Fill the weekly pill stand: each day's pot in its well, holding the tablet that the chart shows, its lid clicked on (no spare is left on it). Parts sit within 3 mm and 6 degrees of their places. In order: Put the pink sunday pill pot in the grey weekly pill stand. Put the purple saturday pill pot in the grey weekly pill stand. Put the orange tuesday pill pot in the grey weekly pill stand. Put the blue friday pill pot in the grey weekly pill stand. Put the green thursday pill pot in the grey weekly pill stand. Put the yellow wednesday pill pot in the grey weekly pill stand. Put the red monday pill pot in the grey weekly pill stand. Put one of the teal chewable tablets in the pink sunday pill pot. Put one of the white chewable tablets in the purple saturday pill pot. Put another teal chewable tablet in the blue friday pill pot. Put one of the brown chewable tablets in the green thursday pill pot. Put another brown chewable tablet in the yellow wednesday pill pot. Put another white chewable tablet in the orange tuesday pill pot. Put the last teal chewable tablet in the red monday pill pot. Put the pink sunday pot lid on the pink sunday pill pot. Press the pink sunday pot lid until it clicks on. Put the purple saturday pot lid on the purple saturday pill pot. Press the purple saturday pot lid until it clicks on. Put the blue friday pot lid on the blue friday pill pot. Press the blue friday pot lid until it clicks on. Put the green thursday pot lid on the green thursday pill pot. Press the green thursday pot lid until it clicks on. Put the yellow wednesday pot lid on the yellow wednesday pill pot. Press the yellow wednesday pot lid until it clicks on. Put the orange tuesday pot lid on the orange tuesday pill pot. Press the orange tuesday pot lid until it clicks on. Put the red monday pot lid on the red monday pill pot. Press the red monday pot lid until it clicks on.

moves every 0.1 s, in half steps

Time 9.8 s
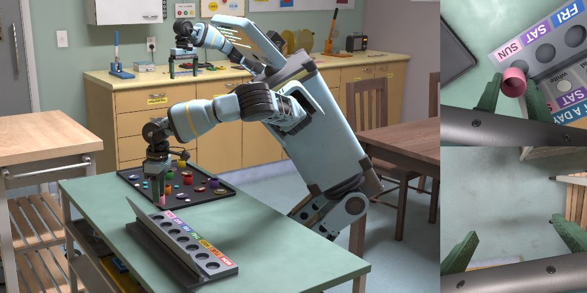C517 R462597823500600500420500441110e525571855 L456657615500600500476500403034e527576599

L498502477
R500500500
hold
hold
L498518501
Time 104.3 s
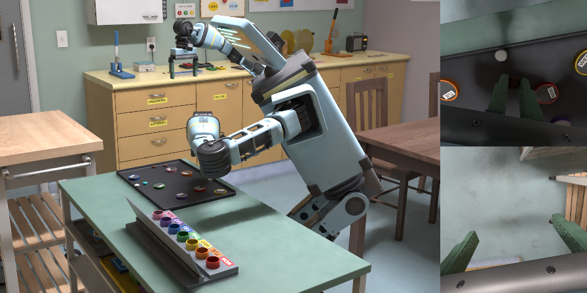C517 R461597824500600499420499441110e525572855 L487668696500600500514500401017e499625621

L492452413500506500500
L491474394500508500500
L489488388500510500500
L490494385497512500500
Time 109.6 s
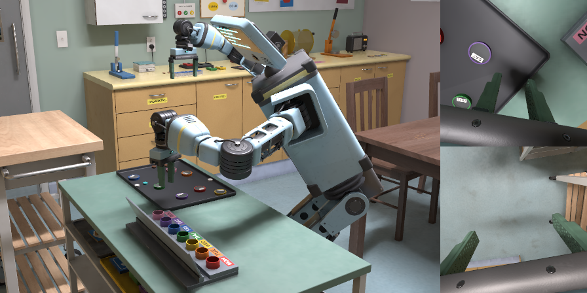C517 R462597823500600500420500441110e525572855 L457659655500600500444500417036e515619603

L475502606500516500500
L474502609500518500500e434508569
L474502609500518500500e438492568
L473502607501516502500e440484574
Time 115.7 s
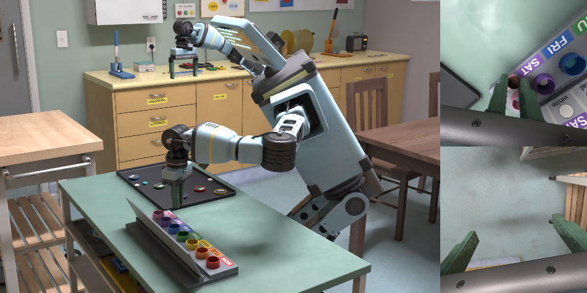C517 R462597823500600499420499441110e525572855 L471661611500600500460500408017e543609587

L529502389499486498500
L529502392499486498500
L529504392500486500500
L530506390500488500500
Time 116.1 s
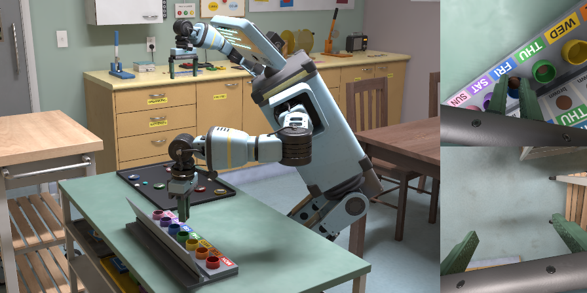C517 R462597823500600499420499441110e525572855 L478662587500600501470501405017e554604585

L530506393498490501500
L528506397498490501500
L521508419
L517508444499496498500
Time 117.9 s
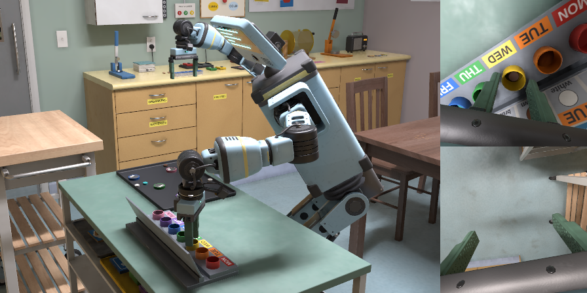C517 R462597823500600500420500441110e525572855 L484666565500600500476500403040e558603585

hold
hold
L495484511
L488470525
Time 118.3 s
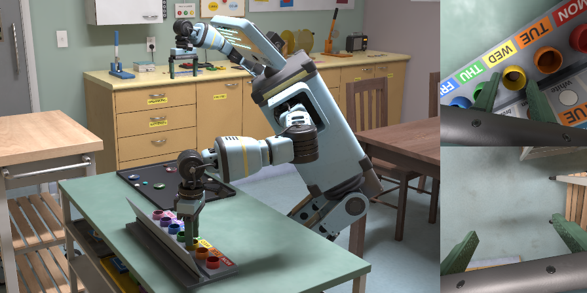C517 R462597823500600500420500441110e525572855 L483665566500600500476500403040e558603585

L473470556500494500500
L461480584500488500496
L454490598500486500500
L452492602501484502500
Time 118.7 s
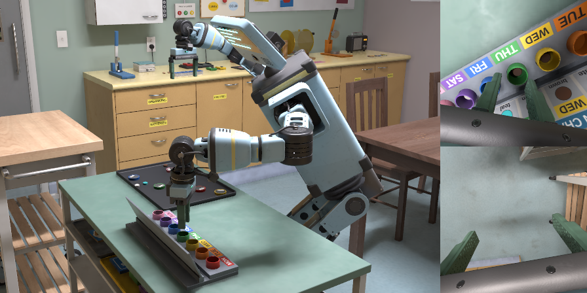C517 R462597823500600500420500441110e525572855 L476661582500600499483500401036e553605585

L452494605501482502500
L453496604500480500500e442520512
L452496605502480499500
L452494602500480500500
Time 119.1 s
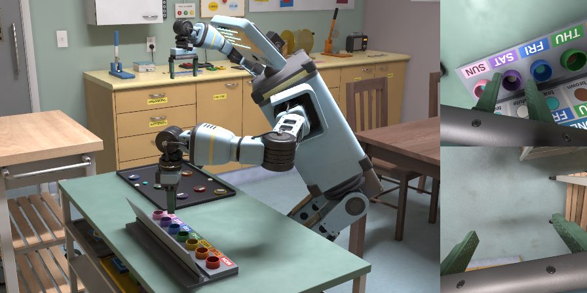C517 R462597823500600500420500441110e525572855 L466659604500600500497500400036e541609588

L453498604500480500500
L453500604501478502500
L452500605503478500500
L452500605502478499500e422514545
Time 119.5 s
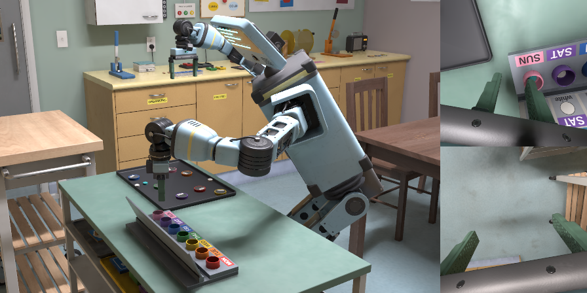C517 R462597823500600500420500441110e525572855 L456659626500600500513500401036e525615595

L453502604500478500500
L452504602501478502500
L453506604501478502500
L453506604500480500500
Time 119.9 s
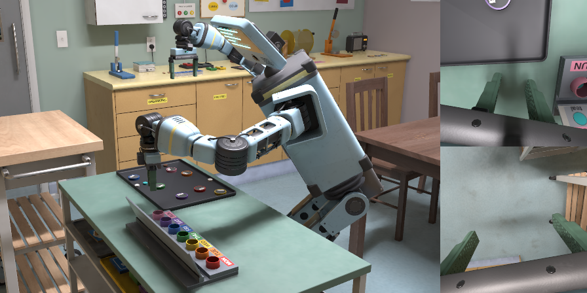C517 R462597823500600500420500441110e525572855 L446660648500600500529500404036e509618607

L453506604500480500500
L453506604500480500500
L452506602501482502500e441500583
L452508602501484502500e446498587
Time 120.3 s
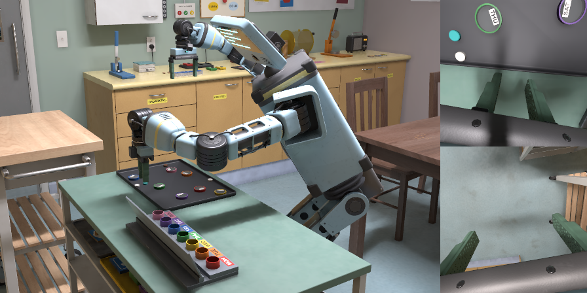C517 R462597823500600500420500441110e525572855 L435661671501600500543500410036e495620624

L456518597498484501500e455502588
L461528591500486500500e464504584
L470534565501490502500e478510562
L483536534
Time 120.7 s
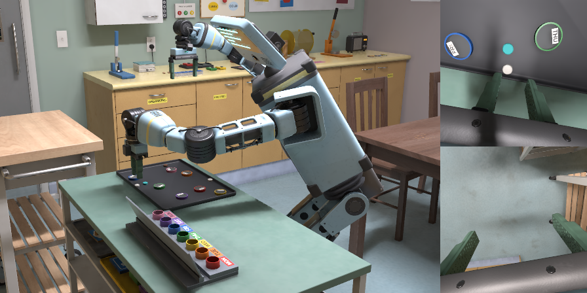C517 R461597824500600500420500441110e525572855 L427666690501600500552500414036e487620642

L494526512
hold
hold
hold
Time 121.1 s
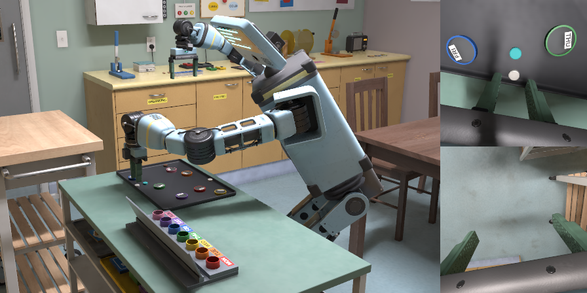C517 R462597823500600500420500441110e525572855 L426669691500600500552500415036e486622644

L500514500
L502528499
L502534499
L500528500
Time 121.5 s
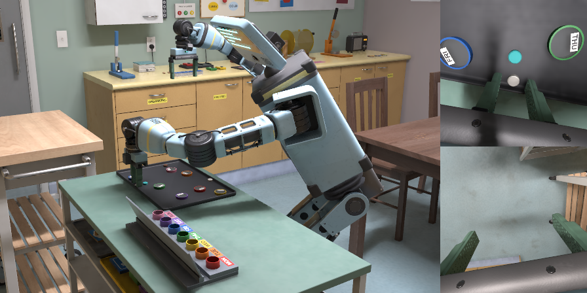C517 R461597823500600500420500441110e525572855 L426675691500600500552500415036e487624643

L500516500
hold
hold
L500500500500500500477
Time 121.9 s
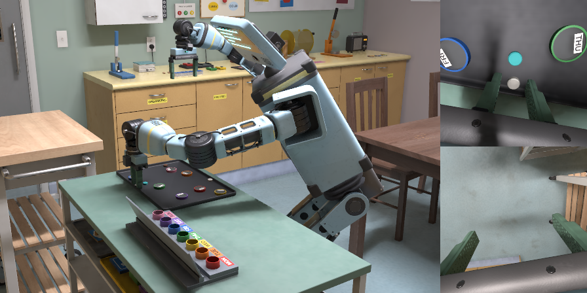C517 R462597823500600500420500441110e525572855 L426676691500600500552500414034e487625644

hold
hold
hold
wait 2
L500480500
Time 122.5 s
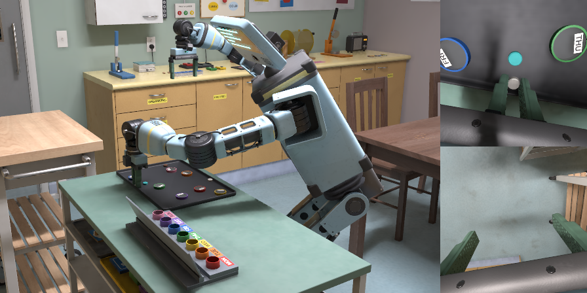C517 R462597823500600500420500441110e525572855 L426676691500600500552500414017e487625644

L502458496
L510440476500502500500
L523436452500506500500
L533452425500510500500
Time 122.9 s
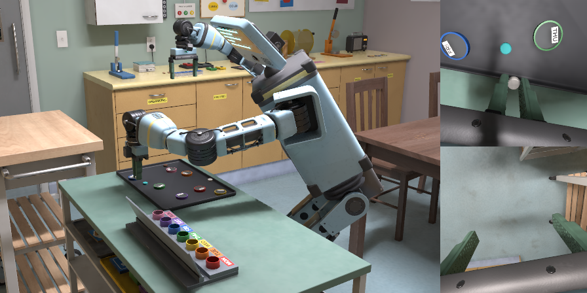C517 R461597824500600499420500441110e525572855 L429665686500600500550500413017e488621638

L541474410499514498500e541486412
L546490402500516497500
L546494402499516498500
L547496401499516498500
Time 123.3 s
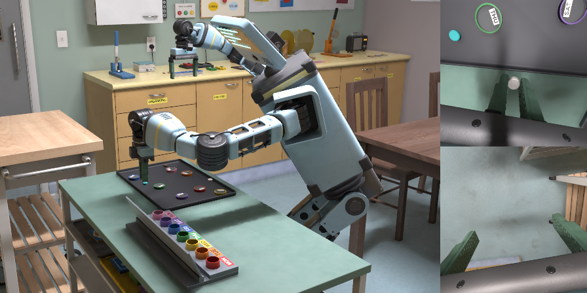C517 R462597823500600499420500441110e525572855 L438661666500600500540500408017e498619619

L547496401500516500500
L546496402502516499500
L546498402499518498500
L546496402499518498500
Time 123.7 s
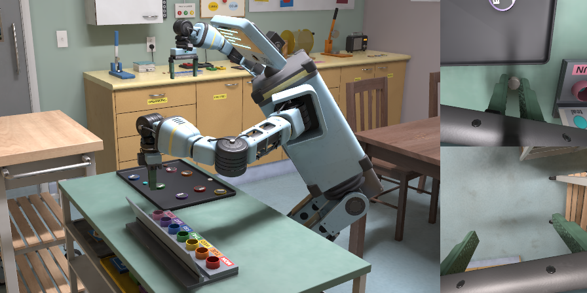C517 R462597823500600499420500441110e525572855 L448660644500600500528500404017e513618604

L546498402500518500500
L546500402500518500500e575474450
L547500401499518498500
L547500401499518498500
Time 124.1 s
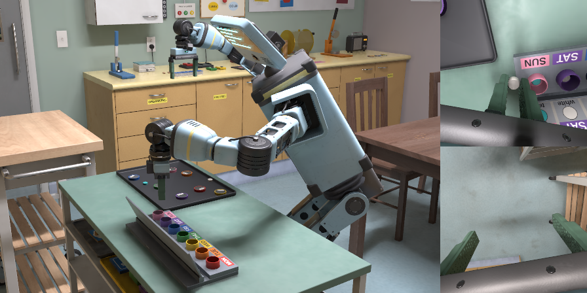C517 R462597823500600499420499441110e525572855 L458660623500600500515500401017e529613593

L546504402500518500500
L544504400500520500500
L546504402500520500500
L547504401500518500500
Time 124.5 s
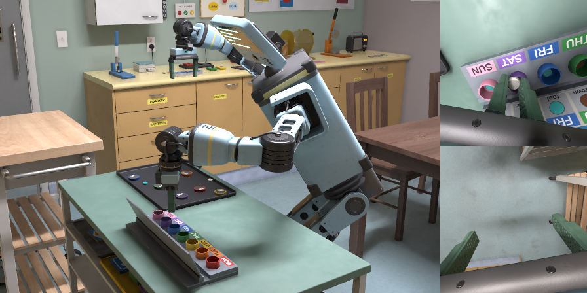C517 R462597823500600499420500441110e525572855 L468661602500600500500500400017e544609587

L547504401500516500500
L546504402499516498500
L546504399497516500500
L547504401498516501500
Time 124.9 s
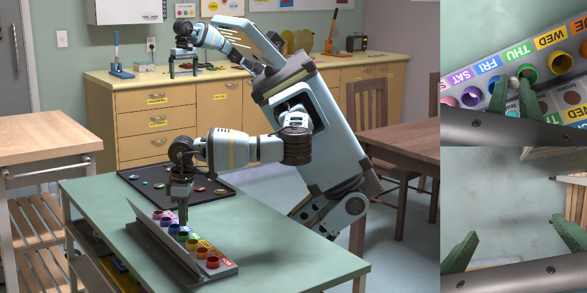C517 R462597823500600499420500441110e525572855 L478662580500600500488500401017e555603585

L547504401500516500500
L547506403500514500500
L543508408499512498500
L532508431499508498500e509504499
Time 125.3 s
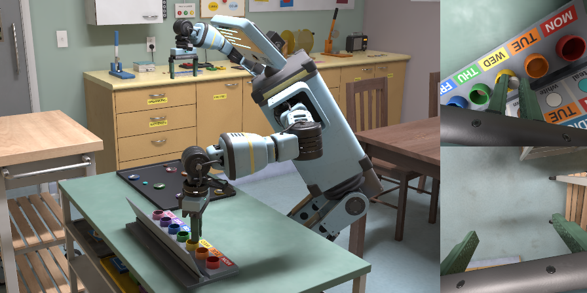C517 R462597823500600499420499441110e525572855 L488663560500600501478501402017e560600585

L523508452
L510506476
hold
L500500500
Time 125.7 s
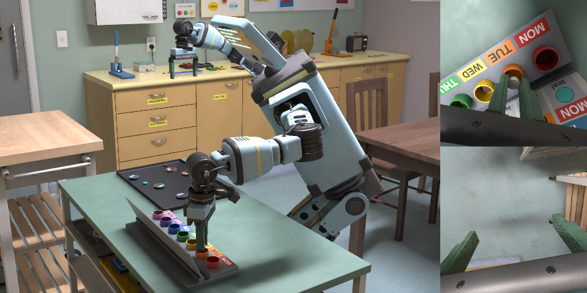C517 R462597823500600499420500441110e525572855 L491664553500600500477500403017e561601585

hold
L500500500
L498508501
L498516501
L500514500
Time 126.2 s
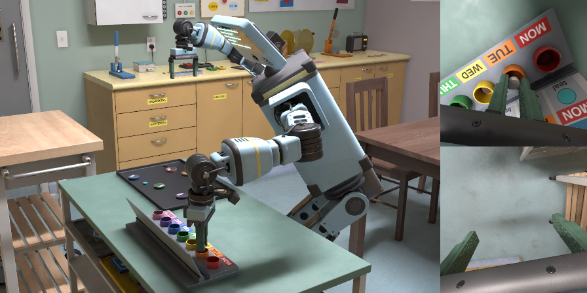C517 R462597823500600500420500441110e525572855 L491666553501600500477500403017e560601585

hold
hold
hold
L500500500500500500523
hold
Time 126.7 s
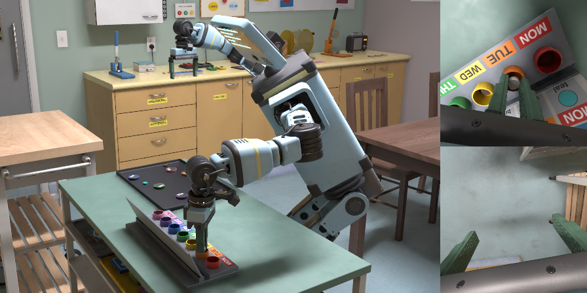C517 R462597823500600500420500441110e525572855 L491666553500600500477500403018e560601585

hold
hold
hold
hold
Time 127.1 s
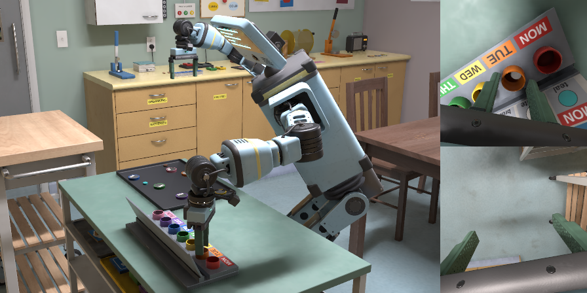C517 R462597823500600500420500441110e525572855 L491666553500600500477500403040e560601585

hold
hold
L503492515504500499500
L507486527509500499500
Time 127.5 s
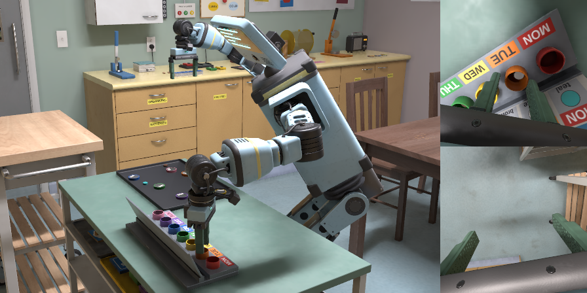C517 R461597823500600500420500441110e525572855 L491665555501600502477503403040e561601585

L508490529
L506502523
L504514512
L501522502
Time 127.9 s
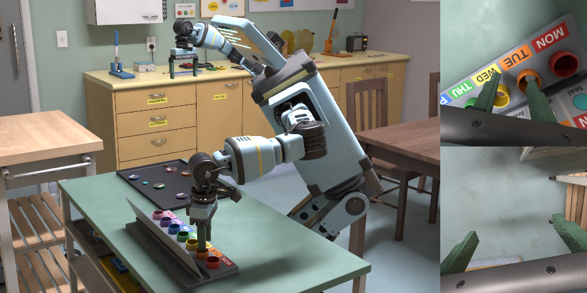C517 R462597823500600500420500441110e525572855 L492666559501600504477504403040e563600585

L500526500
L500528500
L500518500
L500508500
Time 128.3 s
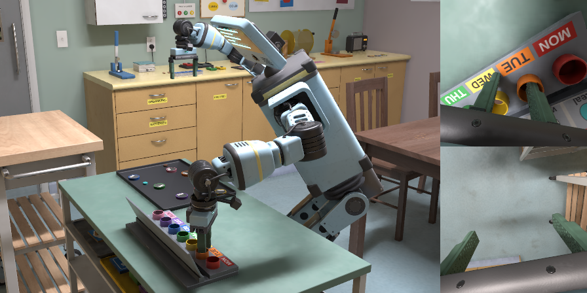C517 R461597823500600500420500441110e525572855 L492671559501600504477504403040e562601585

L498502501
L498502504
L497502507
L497502507
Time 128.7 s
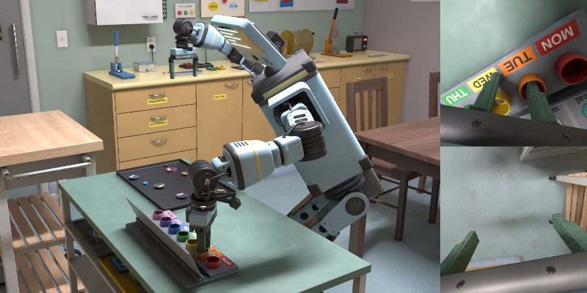C517 R462597823500600500420500441110e525572855 L492671560501600504477504403040e562601585

hold
hold
L500494500
L500482500
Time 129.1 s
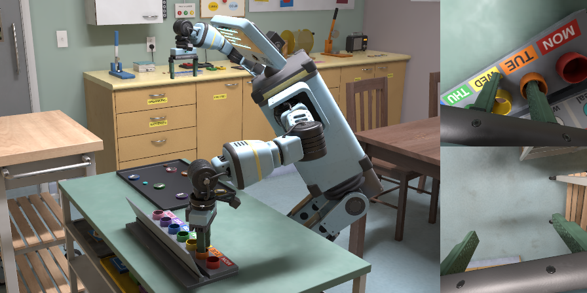C517 R462597823500600500420500441110e525572855 L492670560501600504477504403040e562601585

L500458497496500501500
L501440494492500503500
L501456494494500502500
L500484497
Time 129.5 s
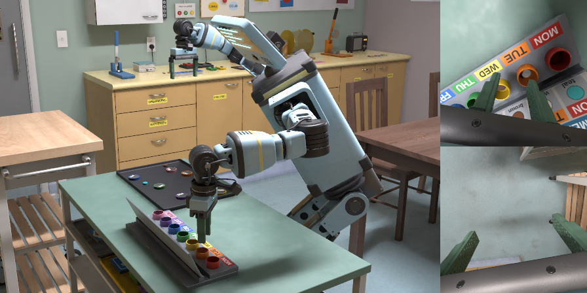C517 R462597824500600499420499441110e525572855 L492661559500600500477500403040e565599585

hold
hold
L495492513
L487486534
